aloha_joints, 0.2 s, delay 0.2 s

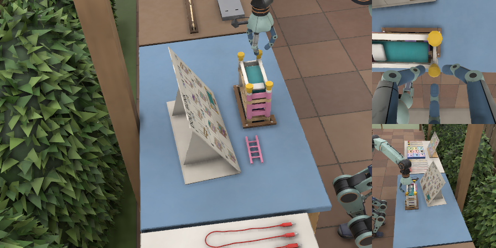R joints 41 30 73 7 68 77, 435 -369 203, 1 0 -100, -49 -87 0, 39, tips 0 -28 146, 24 12 146, -24 15 146. Torso joints 196. Base. Camera 720 925 1164, 1 -70 -71, -99 8 -10
[0.707, 0.532, 1.281, 0.131, 1.185, 1.339, 0.27, 0.000, -0.028, 0.146, 0.024, 0.012, 0.146, -0.024, 0.015, 0.146, 0.196, 0.000, 0.000, 0.000]

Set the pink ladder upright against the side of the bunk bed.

[0.713, 0.515, 1.239, 0.128, 1.245, 1.342, 0.28, 0.000, -0.028, 0.146, 0.024, 0.014, 0.146, -0.024, 0.015, 0.147, 0.196, 0.000, 0.000, 0.000]
